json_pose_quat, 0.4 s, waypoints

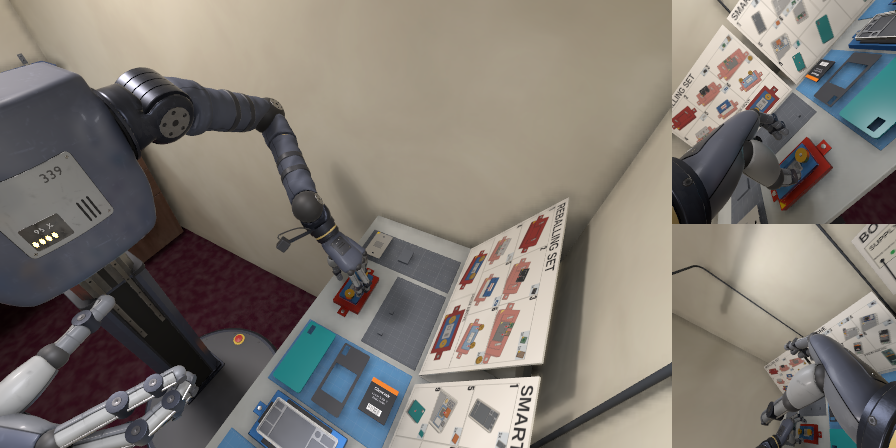R 432 -47 470, 3 100 0, 100 -3 -9, 96, tips 15 -12 123, 21 106 124, 4 106 125, -13 107 122, -28 104 102. L 408 337 77, 13 6 -99, -98 16 -12, 56, tips 15 -11 125, 24 -83 126, 6 -83 126, -10 -40 66, -22 -39 59. Camera 669 -42 739, -43 57 -70, 82 56 -5
{"right": {"position": [0.432, -0.047, 0.470], "rotation": [0.514, -0.528, -0.470, -0.486], "gripper": 0.096, "thumb": [0.015, -0.012, 0.123], "index": [0.021, 0.106, 0.124], "middle": [0.004, 0.106, 0.125], "ring": [-0.013, 0.107, 0.122], "little": [-0.028, 0.104, 0.102]}, "left": {"position": [0.408, 0.337, 0.077], "rotation": [0.066, -0.647, 0.760, -0.020], "gripper": 0.056, "thumb": [0.015, -0.011, 0.125], "index": [0.024, -0.083, 0.126], "middle": [0.006, -0.083, 0.126], "ring": [-0.010, -0.040, 0.066], "little": [-0.022, -0.039, 0.059]}}

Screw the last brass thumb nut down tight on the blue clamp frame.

{"right": {"position": [0.431, -0.047, 0.470]}, "left": {"position": [0.403, 0.345, 0.117], "rotation": [0.193, -0.634, 0.747, -0.058], "gripper": 0.065, "thumb": [0.015, -0.006, 0.124], "index": [0.024, -0.086, 0.125], "middle": [0.006, -0.087, 0.126], "ring": [-0.010, -0.040, 0.065], "little": [-0.021, -0.039, 0.060]}}
